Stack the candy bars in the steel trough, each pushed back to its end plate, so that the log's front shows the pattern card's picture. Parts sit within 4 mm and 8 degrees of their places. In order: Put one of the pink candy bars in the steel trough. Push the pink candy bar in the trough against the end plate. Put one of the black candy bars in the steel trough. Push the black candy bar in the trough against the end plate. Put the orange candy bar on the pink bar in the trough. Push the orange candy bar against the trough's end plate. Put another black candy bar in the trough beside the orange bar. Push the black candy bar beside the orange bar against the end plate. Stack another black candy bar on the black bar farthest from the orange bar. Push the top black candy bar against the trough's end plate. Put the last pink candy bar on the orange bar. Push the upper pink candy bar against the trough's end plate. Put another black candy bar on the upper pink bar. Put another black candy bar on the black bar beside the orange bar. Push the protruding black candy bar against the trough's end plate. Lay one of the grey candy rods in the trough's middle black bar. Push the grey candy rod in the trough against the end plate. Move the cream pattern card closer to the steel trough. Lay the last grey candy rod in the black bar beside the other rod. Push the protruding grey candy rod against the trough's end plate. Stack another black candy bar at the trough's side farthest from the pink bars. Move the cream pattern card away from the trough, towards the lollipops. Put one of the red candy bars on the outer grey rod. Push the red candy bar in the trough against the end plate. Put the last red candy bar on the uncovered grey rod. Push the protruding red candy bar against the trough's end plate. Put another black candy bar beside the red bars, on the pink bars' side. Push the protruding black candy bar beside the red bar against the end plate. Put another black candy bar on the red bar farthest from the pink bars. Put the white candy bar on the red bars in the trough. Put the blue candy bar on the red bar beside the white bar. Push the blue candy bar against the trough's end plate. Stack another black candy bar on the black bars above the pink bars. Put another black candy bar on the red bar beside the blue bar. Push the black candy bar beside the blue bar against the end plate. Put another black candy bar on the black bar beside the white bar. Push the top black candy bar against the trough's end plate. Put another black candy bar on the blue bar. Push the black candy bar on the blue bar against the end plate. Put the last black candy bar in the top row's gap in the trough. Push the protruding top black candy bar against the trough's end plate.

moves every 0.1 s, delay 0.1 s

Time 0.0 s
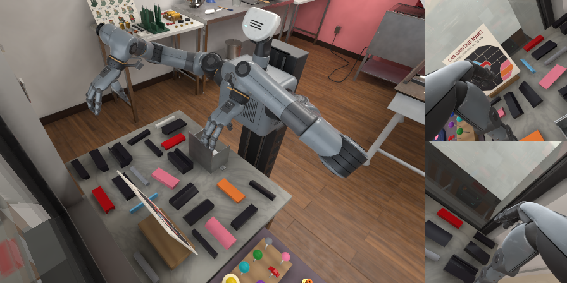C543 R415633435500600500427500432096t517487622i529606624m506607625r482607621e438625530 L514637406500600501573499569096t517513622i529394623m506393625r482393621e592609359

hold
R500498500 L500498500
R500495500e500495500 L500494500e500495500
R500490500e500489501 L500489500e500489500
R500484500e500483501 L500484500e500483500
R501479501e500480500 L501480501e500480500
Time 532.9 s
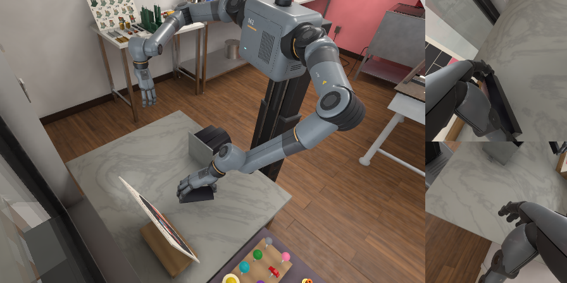C543 R429661500466586538547551428096t517476617i531620615m506622616r481621612e470594576 L502693383501600495598500520096t517515620i530382615m506383619r481386617e591585378

B495500550
R500500502 L499499501 B496500540
B497500529
L498499501i500507503m499509502 B498500518
B500500507
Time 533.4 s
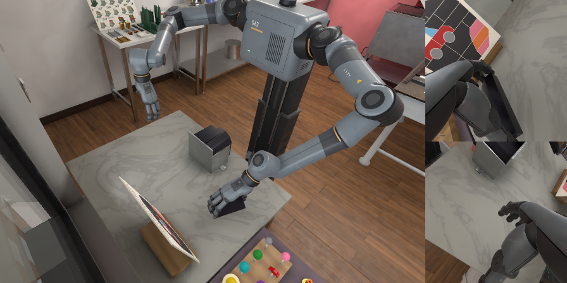C543 R435661476460586532559551437096t517476617i531620615m506622616r481621612e461594557 L528693373502600495593500537096t518516619i530383615m506384619r481386617e616585384

R499500502 L498499501
hold
hold
hold
hold
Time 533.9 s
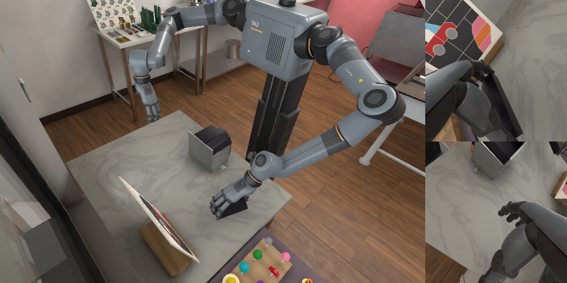C543 R435661474459586531560551438096t517476617i531620615m506622616r481621612e461594556 L529693373502600495592500538096t518516619i530383615m506384619r481386617e617585384

L497501505500504500500t499483504i500508503m499510502
L493502509500508500500i500508503m499510502
L490503512500511500500i500508503m499510502
L489504513500514500500i501507503m499510502
L487505513500516500500i501507503m499510502
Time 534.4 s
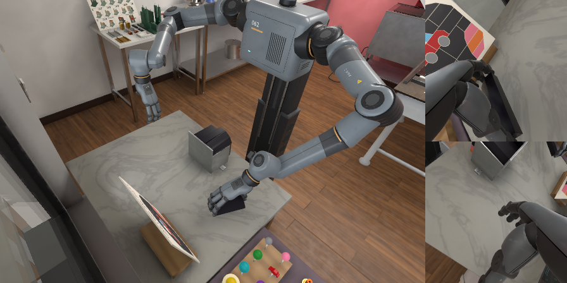C543 R435661474459586531560551438096t517476617i531620615m506622616r481621612e461594556 L527694376501600495596500528096t517516619i530383615m506384619r481386617e616586384

L486506513500517500500t501483504i501507503m499510502
L485506512500518500500i501507503m499510502
L484505511500518500500i501508503m499510502
L483505510501518500500i501508503m499510502
L483505509501518500500i501508503m499510502
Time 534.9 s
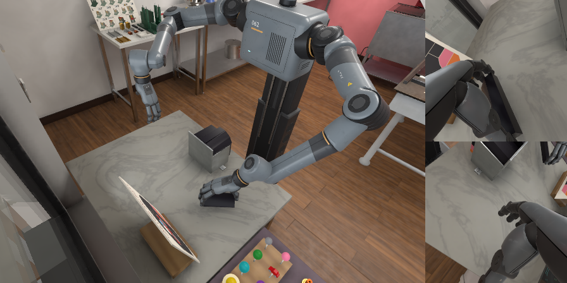C543 R435661474459586531560551438096t517476617i531620615m506622616r481621612e461594556 L518697383500600494600500495096t517516619i530383615m506384619r481386617e608589384

L482504510500518500500i501507503m499510502
L481503510500518500500i501507503m499510502
L481504510500518500500i501507503m499510502
L479503511500517500500i501507503m499510502
L477502514500517500500i501507503m499510502
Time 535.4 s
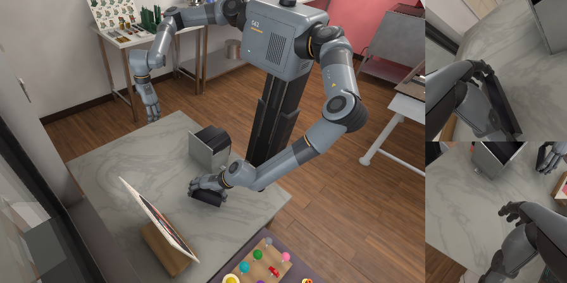C543 R435661474459586531560551438096t517476617i531620615m506622616r481621612e461594556 L508700389498600496592500461096t517516619i530383615m506384619r481386617e595593385

L475501517500518500500i501507503m499510502
L475501520500517500500i501508503m499510502
L474500522500515500500i501508503m499510502
L477501521499512500500i501507503m499510502
L480501518499509500500i501507503m499510502
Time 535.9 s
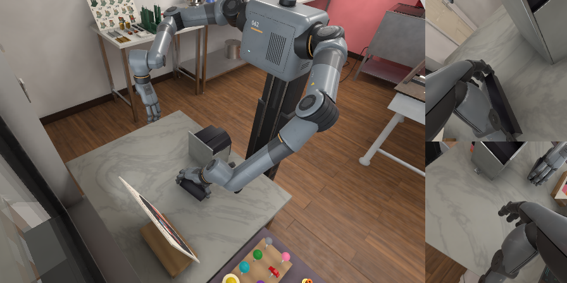C543 R435661474459586531560551438096t517476617i531620615m506622616r481621612e461594556 L495702398497600497575500433096t517516619i530383615m506384619r481386617e578596390

L488500511i501507503m499510502
Li501507503m498510502
L501499500500500501500i501507503m498510502
Lt502483504i501507503m498510502
Li501507503m498510502
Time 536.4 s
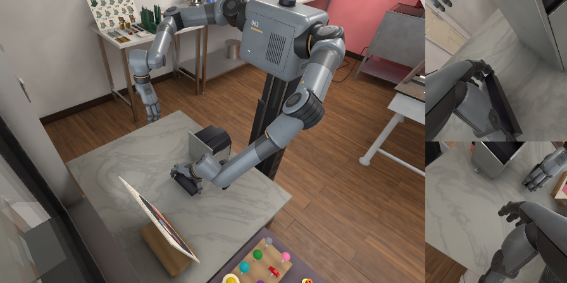C543 R435661474459586531560551438096t517476617i531620615m506622616r481621612e461594556 L489702404496600496569500427096t517516619i530383615m506384619r481386617e572598393

L500500500i501508503m498510502
L499505501t500483504i501508503m498510502
L499510502i501508503m498510502
L500511502i501507503m498510502
L500509501500500500500i501507503m498510502
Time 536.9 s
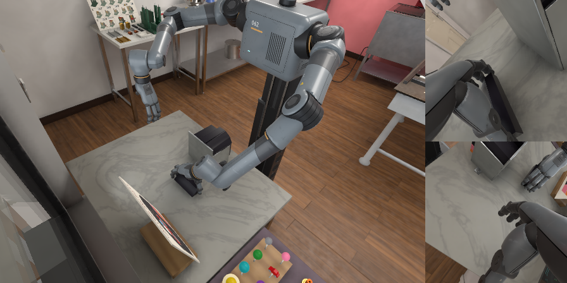C543 R435661474459586531560551438096t517476617i531620615m506622616r481621612e461594556 L489704404496600497569500427096t518515619i530383615m506384619r481386617e572600394

L500505501i501507503m498510502
Li501508503m498510502
Li501508503m498510502
Li501508503m498510502
Li501507503m498510502
L500501499i501507503m498510502
L500504499i501507503m498510502
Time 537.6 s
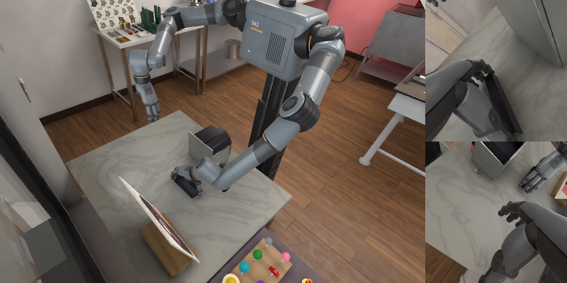C543 R435661474459586531560551438096t517476617i531620615m506622616r481621612e461594556 L489707404496600497569500427096t518516619i530383615m506384619r481386617e571602395

L501505501i501507503m498510502
L501505501i501507503m498510502
L500499500i501507503m498510502
Lt499483505i501508504m498510503
Li501508504m498510503
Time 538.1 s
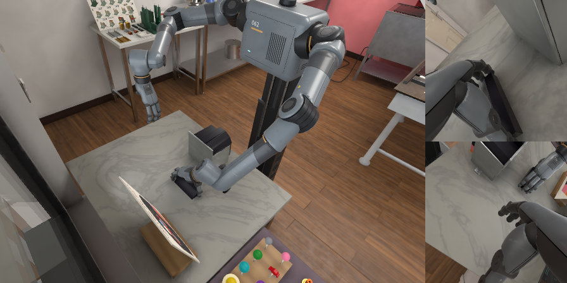C543 R435661474459586531560551438096t517476617i531620615m506622616r481621612e461594556 L489708404496600497569501427096t518515619i530383615m506384619r481386617e571604396

Lt500482504i501509504m498511503r500501501
Li501509504m498512503
Li501509504m498512503
Lt501485504i501508504m499510503
Lt500494502i500503501m499504501
Lt500500501i500499499m500499499r500499499
Lt500501500i500499499m500498499r500498499
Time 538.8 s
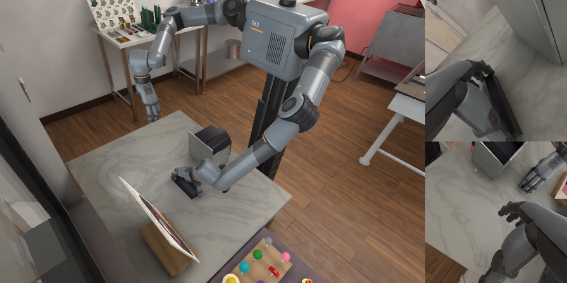C543 R435661474459586531560551438096t517476617i531620615m506622616r481621612e461594556 L489708404496600497569500427096t517516619i530383616m506384620r481387618e571604396

Lt500501500i500498498m500498498r500497498
Lt500501500i500498498m500498498r500497498
Lt500505498i501495496m500495496r499495496
Lt500510492i501492494m500493494r499493494
Lt500510492i501494496m500495496r499492494
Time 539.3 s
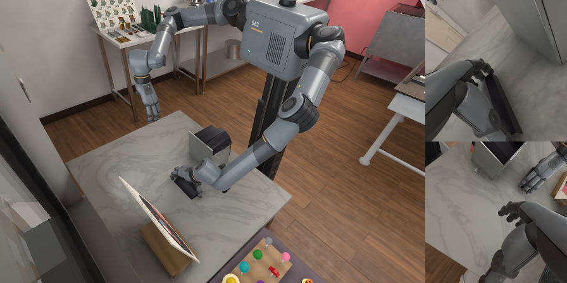C543 R435661474459586531560551438096t517476617i531620615m506622616r481621612e461594556 L489708404496600497569500427096t517520618i531379612m506380617r481383615e571604396

Lt500507494i500498499
Li500501502
Lt500503498i500503503
hold
hold
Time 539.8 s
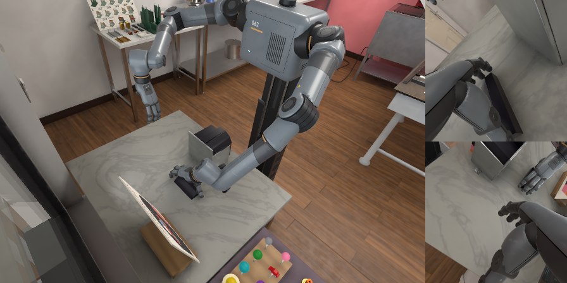C543 R435661474459586531560551438096t517476617i531620615m506622616r481621612e461594556 L489708404496600497569500427096t516530611i531375610m506375613r480376609e571604396

hold
L500492500
L500482501
L500476500
L501474500
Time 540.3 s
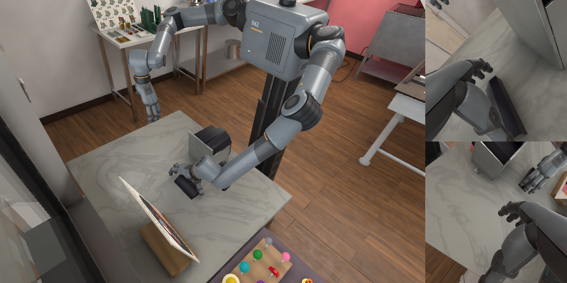C543 R435661474459586531560551438096t517476617i531620615m506622616r481621612e461594556 L489703404496600496569500427096t516531611i531376611m506375613r480375609e572600394

L500482500
L500493501
hold
hold
L500500499
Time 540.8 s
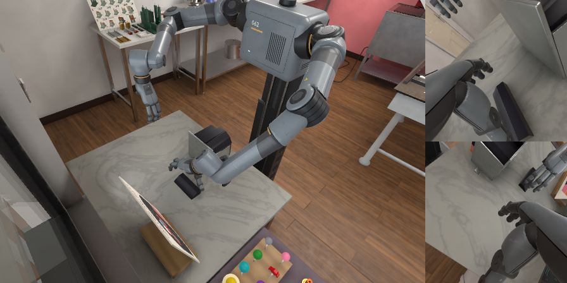C543 R435661474459586531560551438096t517476617i531620615m506622616r481621612e461594556 L489697404496600496569500427096t516531611i531376611m506375613r480375609e573594391

hold
Rt500494496i500504497m500503497r500504497 L503501498
Rt500493494 L511502492499498501500
L520504486497495502500
Rt499493494 L527506483496492503500
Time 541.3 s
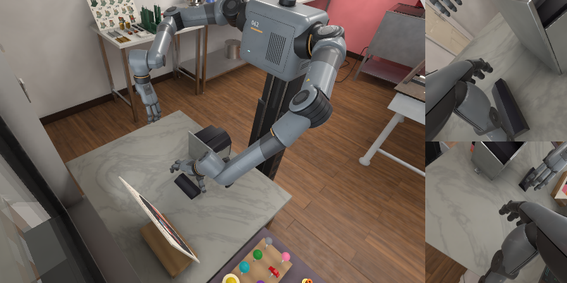C543 R435661474459586531560551438096t518477617i531623612m506624613r480624610e461594556 L492698402495600495570500429096t516531611i531376611m506375613r480375609e575594390

Rm500501500 L532506484495489504500
L536506485494487504500
R503501498499500499500 L536504487493486504500
R510505491497500497500 L535501490492486504500
R517510483494500494500 L534497492492485504500
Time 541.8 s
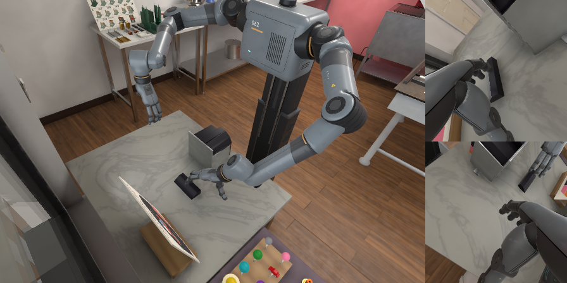C543 R436662473460587530560549437096t518476617i531624612m506625613r480625609e461594556 L510700393491598482585498447096t516531611i531376611m506375613r480375609e596593385

R522515475493500493500 L532493493492485503500
R525518469493501493500 L530491494492485502500
R526521463493501493500 L527488495493485501500
R526522460493500493500 L524485496493485499500
R526522458494500493500 L522480495493485498500
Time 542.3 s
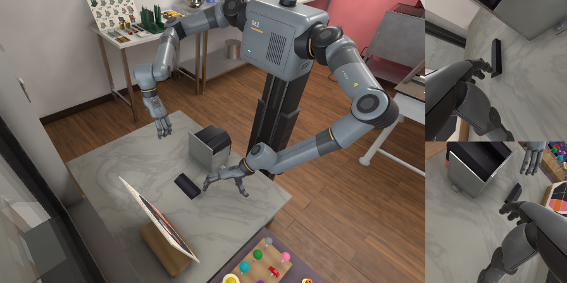C543 R450672456473594519565533432096t518477617i531624612m506625613r480625609e462603548 L527695389495594465597496475096t516531611i531376611m506375613r480375609e615589384

R526522458494500494500 L521477495493485497500
R526521458494500495500 L518475494494486497500
R526519457494500495500 L515475491495488497500
R527519456494500495500 L512478487496491497500
R527519457495500496500 L507485487497495498500
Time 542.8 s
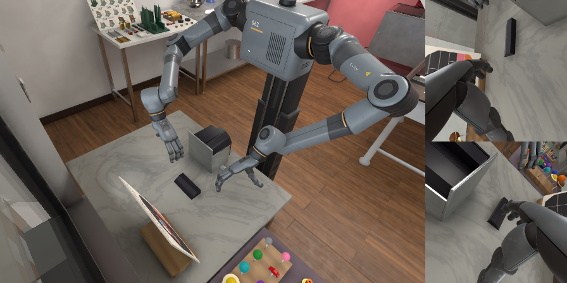C543 R465684432484598509568518429096t518477617i531624612m506625613r480625609e467614530 L537682385510589456599490501096t516531611i531376611m506375613r480375609e621578384

R528518457495500496500 L503493492
R529517459495500496500e518507465
R529517462495500496500e519506467 L500500500500500499500
R527516467495501496500e520506472
R523515475495501496500
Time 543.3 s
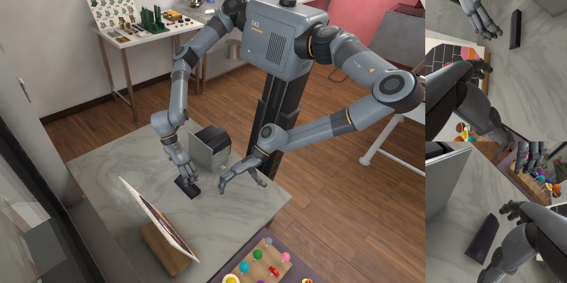C543 R481694409493600501569506428096t518477617i531624612m506625613r480625609e477619510 L539679381513588454599488504096t516531611i531376611m506375613r480375609e623575385

R517512483496500497500
hold
R501501499499500500500
R499500501
hold
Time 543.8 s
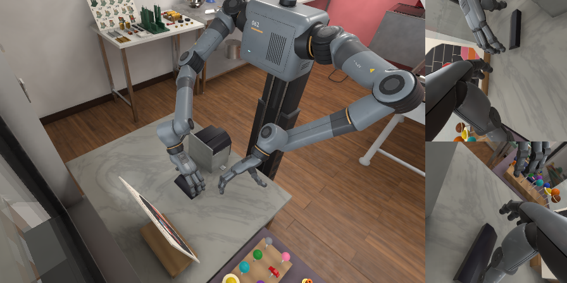C543 R487698403496600497569500427096t518477617i531624612m506625613r480625609e484621503 L539679382513588454599488504096t516531611i531376611m506375613r480375609e623575385

hold
R498509501
R496517502
R497520502
R498520501t499493496i500497502m500497502r500497502
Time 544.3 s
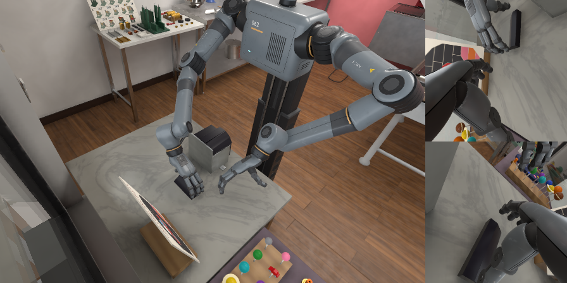C543 R486703404496600497569500427096t518477617i531624612m506625613r480625609e485622502 L539679382513588454599488504096t516531611i531376611m506375613r480375609e623575385

R498516501t499498499i499495504m500494504r501495504
R499511501r501495504
R500506501i499496503m500495503r501495504
Ri500500499m500495504r501495504
Ri500500499r501494504
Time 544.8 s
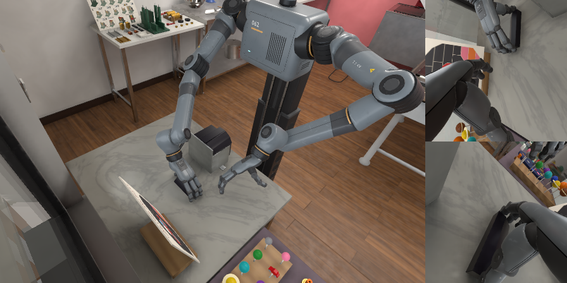C543 R486709404496600497569500427096t517474615i531620615m506619617r481619614e489623498 L539679382513588454599488504096t516531611i531376611m506375613r480375609e623575385

R499501501t500499500m500498502r501494504
Rt500502501i500495503m500499499r500498501
Rt500512506i499490505m500496500
Rt500523508i499485507m500493501r500499500
Rt500519507i499489505
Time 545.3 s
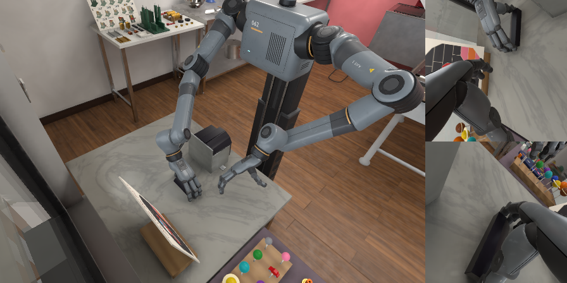C543 R485710404496600497569500427096t516478618i530616616m506615619r481614617e489623498 L539679382513588454599488504096t516531611i531376611m506375613r480375609e623575385

Rt501525505i499482508m500487505r500495502
Rt501525505i499481508r501493503
hold
Ri499481507
hold
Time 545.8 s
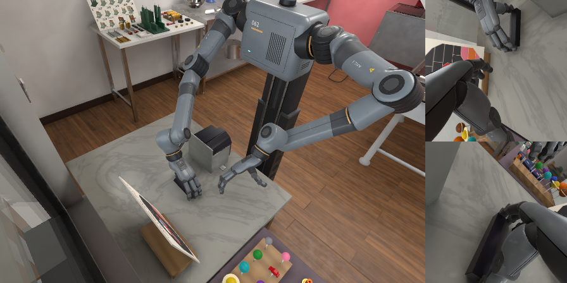C543 R486709404497600496569499427096t516482618i530616618m506613621r482606621e489623498 L539679382513588454599488504096t516531611i531376611m506375613r480375609e623575385

hold
R499496501
R499489500
R500483500500499501500
R501479500
R500477501500500500500
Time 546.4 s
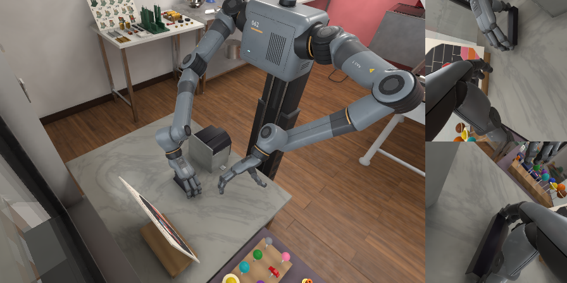C543 R485705404496600496569500428096t516482619i530616618m506614621r482606621e487623501 L539679381513588454599488504096t516531611i531376611m506375613r480375609e623575385

R500479500
R500488500
R500496500
hold
Rt502522505i499480507
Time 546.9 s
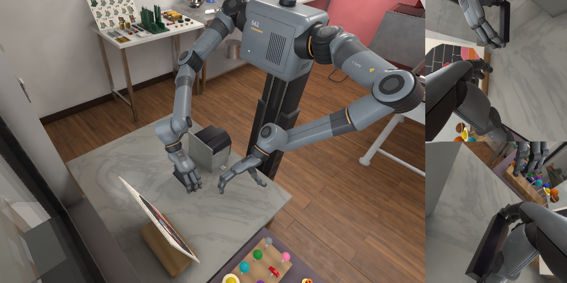C543 R485697404496600496569500428096t516483619i530616618m506614621r482606621e483622504 L539679382513588454599488504096t516531611i531376611m506375613r480375609e623575385

B499500500
B490500502
B477500505
B469500508
B472500508
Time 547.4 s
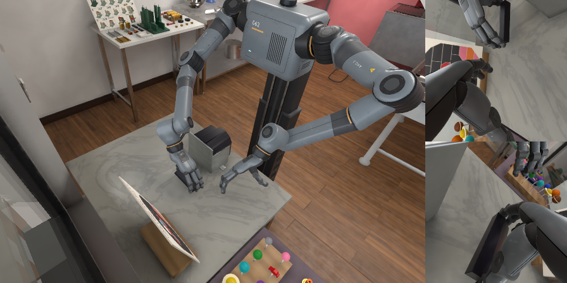C543 R488698406497600497569500428096t517483619i530617618m506614621r482606621e486622507 L542680384514588455599487505096t516531611i531376611m506375613r480375609e627575388

B484500505
hold
hold
hold
hold
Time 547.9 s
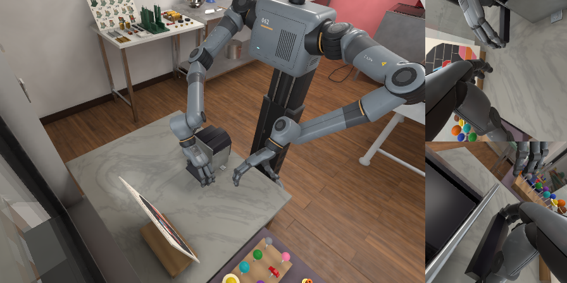C543 R497697411496600496570500429096t517483619i530617618m506614621r482606621e492622511 L551679389513588454599488506096t516531611i531376611m506375613r480375609e635575394

hold
hold
hold
hold
hold
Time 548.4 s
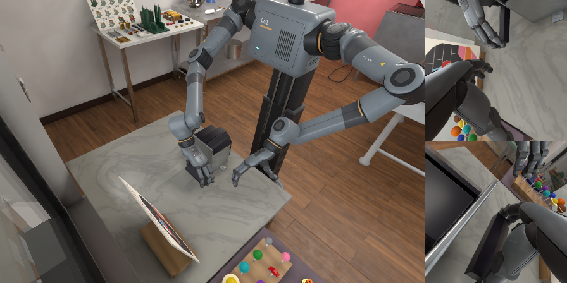C543 R497697411496600496570500429096t517483619i530617618m506614621r482606621e492622511 L551679390513588454599488506096t516531611i531376611m506375613r480375609e634575394

R493490497500504500500
R488478496500508500500
R485473497500511500500
R484473498500512500500t500523505i499480507
R482473500500514500500
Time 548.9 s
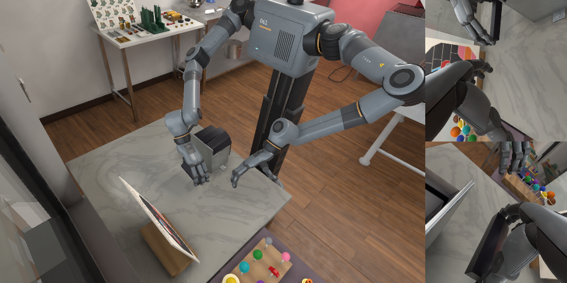C543 R492690409496600497562500422096t517483619i530617618m506614621r482606621e489620512 L551679389514588455599488506096t516531611i531376611m506375613r480375609e634575394

R484474504500515500500
R488476510500515500500
R492478514500515500500
R495480518500516499500
R497483521500516499500
